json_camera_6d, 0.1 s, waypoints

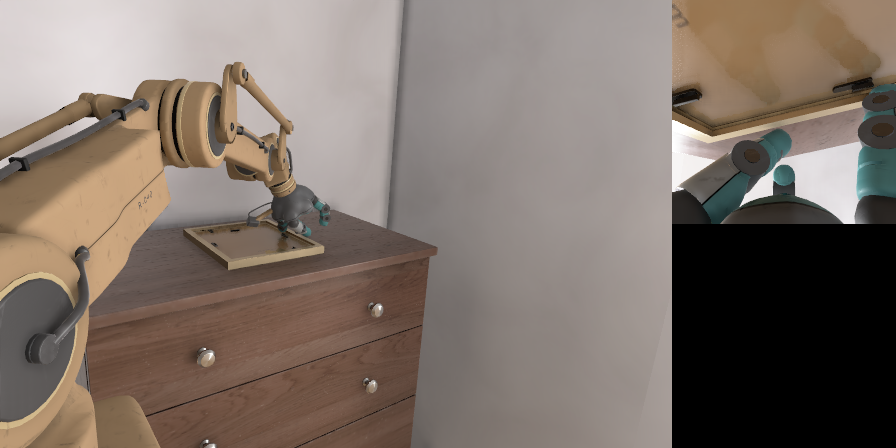R -71 13 1118, 36 74 56, 6 -62 78, 67, tips 0 -4 116, 70 41 119, -40 23 120. Camera 340, 5 -97 -25
{"arm": {"position": [-0.071, 0.013, 1.118], "rotation": [-0.932, 0.246, 0.267, 0.061, -0.621, 0.782], "gripper": 0.067, "thumb": [0.000, -0.004, 0.116], "index": [0.070, 0.041, 0.119], "middle": [-0.040, 0.023, 0.120]}}

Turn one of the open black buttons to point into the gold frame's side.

{"arm": {"position": [-0.071, 0.017, 1.117], "rotation": [-0.933, 0.233, 0.275, 0.073, -0.625, 0.777], "gripper": 0.069, "thumb": [0.000, -0.010, 0.119], "index": [0.072, 0.042, 0.118], "middle": [-0.040, 0.024, 0.121]}}
